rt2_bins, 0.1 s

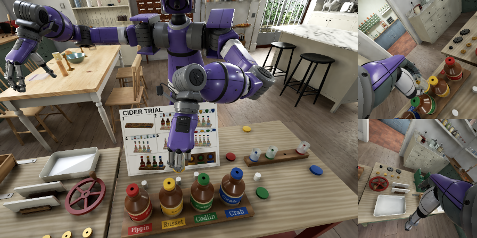R 516 -395 410, 0 0 -100, 100 -6 0, 96, tips 15 -12 123, 21 106 124, 4 106 125, -13 107 122. L 605 162 273, -1 0 -100, -99 -13 1, 29, tips 15 -24 124, 25 -67 125, 7 -68 125, -10 -43 56. Base. Camera 871 262 643, -74 -26 -62, -30 95 -4

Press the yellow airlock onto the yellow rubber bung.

0 128 128 128 128 128 128 0 128 128 128 128 128 128 128 128 128 128 128 128 134 123 128 128 128 128 219 128 128 128 128 128 128 128 128 128 128 128 128 128 128 128
